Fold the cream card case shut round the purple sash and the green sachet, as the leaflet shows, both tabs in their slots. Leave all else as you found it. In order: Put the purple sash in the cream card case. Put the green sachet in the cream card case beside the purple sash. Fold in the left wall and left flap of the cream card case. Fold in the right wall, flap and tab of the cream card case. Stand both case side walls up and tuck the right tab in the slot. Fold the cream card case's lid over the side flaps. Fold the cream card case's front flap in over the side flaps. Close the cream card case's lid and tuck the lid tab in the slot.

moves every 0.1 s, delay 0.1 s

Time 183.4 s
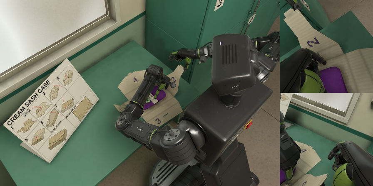C556 R552777477454588484423470556038t515510613i515582614m506544575r490540566l478539559e665719463 L532797450485597482439476425065t515512623i516407626m506456574r490460566l479461560e490752374

R506510504499500498500 L509513505i499489497
R506510503499500498500 L503514501
R505510503500500498500 L500510499i500495498
R504509503500500498500 L499504498
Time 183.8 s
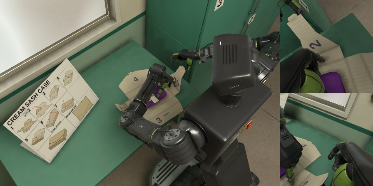C556 R555782479457589483422473557038t515510613i515582614m506544575r490540566l478539559e665719463 L536800452485597482439476425070t515512623i515398625m506456574r490460566l479461560e493753377

R503505501 Li500494498
R501501500 Li500494498
Li500494498
Li500495498
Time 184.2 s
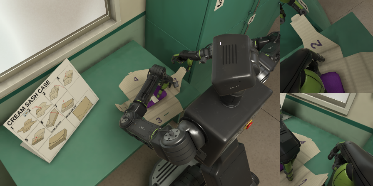C556 R556784480458589482422475557038t515510613i515582614m506544575r490540566l478539559e664719463 L536801452485597482439477425071t515512623i515396624m506456574r490460566l479461560e493753377

hold
hold
hold
R500499497
hold
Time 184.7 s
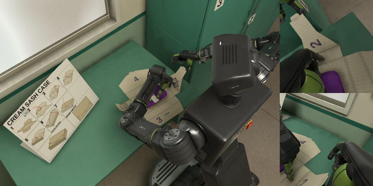C556 R556785480458589482422475557038t515510613i515582614m506544575r490540566l478539559e664719463 L536801452485597482439477425072t515512623i515394623m506456574r490460566l479461560e493753377

hold
R498497498
R489491492
R479486485500501500500 Li500498499
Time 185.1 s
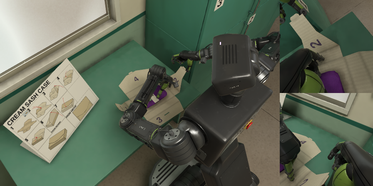C556 R556784480458589482422475557038t515510613i515582614m506544575r490540566l478539559e664720463 L536801452485597482439477425072t515512623i515394623m506456574r490460566l479461560e493753377

R474487482
R475490482500502499500
R478494485499504498500
R483497488498505498500t500501500
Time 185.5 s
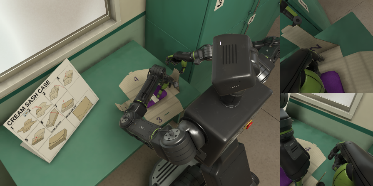C556 R546780473459589483423476559038t515510613i515582614m506544575r490540566l478539559e660729463 L536801453485597482439477425072t515512623i515395624m506456574r490460566l479461560e493753377

R490498493
R497498497
hold
hold
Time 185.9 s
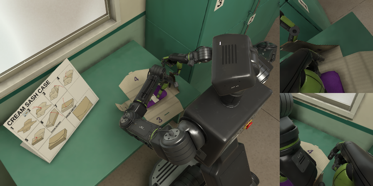C556 R541779470460590483425478562037t515511613i515582614m506544575r490540566l478539559e655736463 L536801453485597482439477425072t515512623i515395624m506456574r490460566l479461560e493753377

R499492497
R498487496
R496488495
R494493494
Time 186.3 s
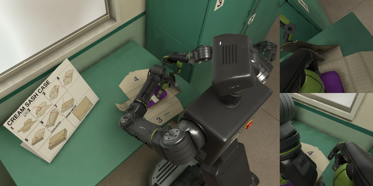C556 R541776470460590483425478562037t515511613i515582614m506544575r490540566l478539559e655735464 L536801453485597482439477425072t515512623i515395624m506456574r490460566l479461560e493753377

R493496494
R494498494
R496499496
Rt501499500
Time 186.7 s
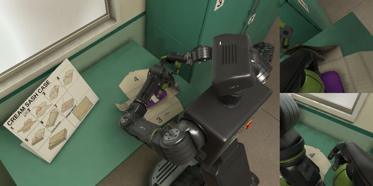C556 R538775467460590483425478562037t514511613i515582614m506544575r490540566l478539559e653738464 L536801452485597482439477425072t515512623i515394624m506456574r490460566l479461560e493753377

hold
hold
R498500497 Li500497498
R497501496t502500500
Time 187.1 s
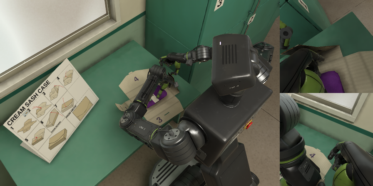C556 R538775467460590483425478562037t514511613i515582614m506544575r490540566l478539559e652738464 L536801452485597482439477425072t515512623i515395624m506456574r490460566l479461560e493753377

R496502495
R495502495 Li500496498
hold
Rt501499500 Li500496498
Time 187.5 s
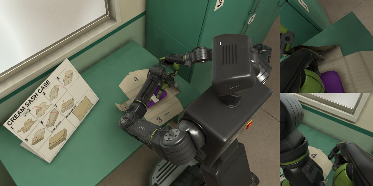C556 R536776466460590483425478562037t516511613i515582614m506544575r490540566l478539559e651741464 L536801452485597482439477425072t515512623i515394624m506456574r490460566l479461560e493753376

R500499499
Rt500499500 Li500495497
hold
Rt499500500 Li500494497
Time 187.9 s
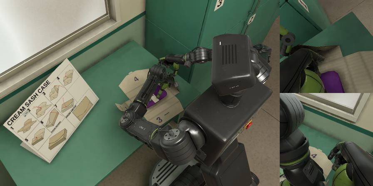C556 R536776466460590483425478562038t516510613i515582614m506544575r490540566l478539559e650741464 L536801452485597482439477425072t515512623i515394624m506456574r490460566l479461560e493753377

hold
R500500499
R500501499t499500501 Li501494497
R500501499
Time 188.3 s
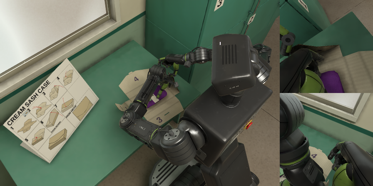C556 R536776466460590483425478562038t516511613i515582614m506544575r490540566l478539559e650741464 L536801452485597482439477425072t515512623i515394623m506456574r490460566l479461560e493753377

R500501499t499500501 Li501494497
Rt499500500 Li500493497
hold
Li500494497
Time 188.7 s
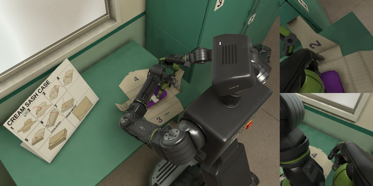C556 R536777466460590483425478562038t515511614i515582614m506544575r490540566l478539559e650741464 L535801452485597482439477425073t515512623i515391623m506456574r490460566l479461560e493753377

hold
Li501498498
R501498499t501499502i500503504
R507491503501499499500t501493509i500514511 L500498499i501498498
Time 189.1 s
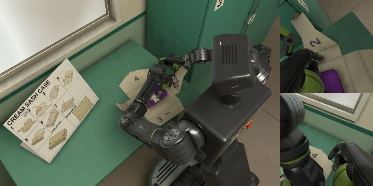C556 R536776466460590483425478562038t515511614i515582614m506544575r490540566l478539559e650741464 L536801452485597482439477425074t515512623i515391622m506456574r490460566l479461560e494753377

R517483508501498498500t496480510i500520510 L500495499
R529484508505493495500t497480507 L498489498i500498498
R538489503509487490500t501487501i500508500 L494481495i500499499
R542492500510484487500t503495499i500503499 L486472489i500501500
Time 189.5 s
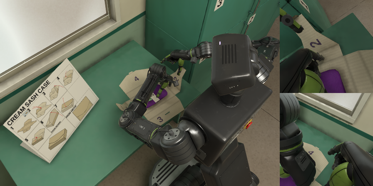C556 R546771469467593485419480555068t512491624i515603624m506544575r490540566l478539559e657730465 L535798452485597482439476425073t515512623i516393623m506456574r490460566l479461560e493752377

R541493499510484487500 L480466485i500501500
R527495498507489491500 L484475488
R510498498 L494490494
hold
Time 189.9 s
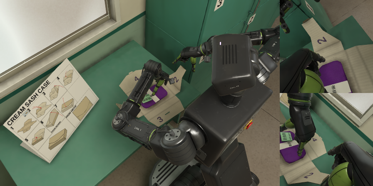C556 R561769469483598492408487536070t515488623i515602625m506544575r490540566l478539559e666710464 L528787448485597482439476425070t515512623i516398625m506456574r490460566l479461560e486749374

hold
R500499499
hold
L499499498
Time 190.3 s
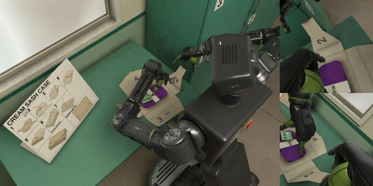C556 R561770470484598492408488536070t515488623i515602625m506544575r490540566l478539559e666709464 L529787448485597481439476425070t515512623i516398625m506456574r490460566l479461560e486749374

L498499497
hold
hold
hold
R518497499505493494500 L484488488502500499500t499491501i499505500
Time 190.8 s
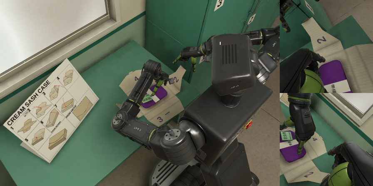C556 R561770470484598492408488536070t515488623i515602625m506544575r490540566l478539559e666709464 L528787447485597482439476425070t515512623i516398625m506456574r490460566l479461560e486749374

R536496501509486488500 L468478476503500497500i499510500
R538499507507484489500 L460477469504500496500t500492501e469493462
R533506514503484491500 L458480468505500495500t500494500
R525513519501486494500 L458481470505500495500t500497500i500498499
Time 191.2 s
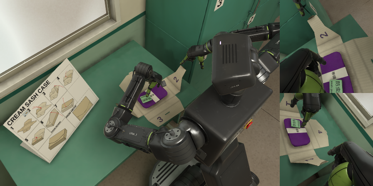C556 R573769472497600499402497520070t515488623i515602625m506544575r490540566l478539560e670697460 L517781439488598486438481424056t515504624i515409626m506456574r490460566l479461560e476747363

R518519517500489496500 L458482471505500496500t500490501i500506501m500500499r500499500l500500499
R509527509500494497500 L458482470505500496500t500498500i500500501m500500499l501500500
R502531500 L458482469505500495500m500500501l501500500
R499520497 L458485468505500495500i500497499m500500501r500500501l500500501
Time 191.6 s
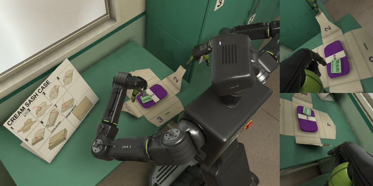C556 R582778479504600499400504504070t515488623i515602625m506544575r490540566l478539560e669697460 L498773427495600495437492423047t515496625i515411626m506456574r490460565l479461559e467744343

L459489468505499496500
L460495468505496496500
L461501469505494496500
L462505469506494496500l500500499
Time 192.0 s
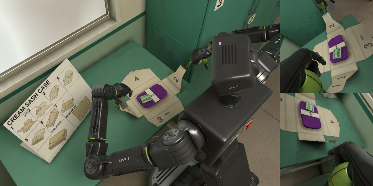C556 R581783478504600499400504504070t515488623i515602625m506544575r490540566l478539560e669701461 L480768413501600503439503421051t515498624i515408625m506456575r490460566l479461560e463740323

L464509470505494496500
L475517478504495497500
L486526488502497498500
L495533496
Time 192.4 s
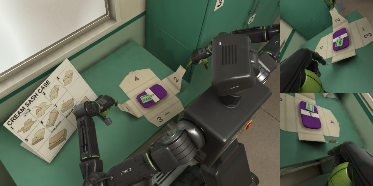C556 R581783478504600500400504504070t515488623i515602625m506544575r490540566l478539560e669701461 L466773402507599511446513417051t515498624i515408625m506456575r490460566l478461559e466738306

L501534500
L503522500
hold
hold
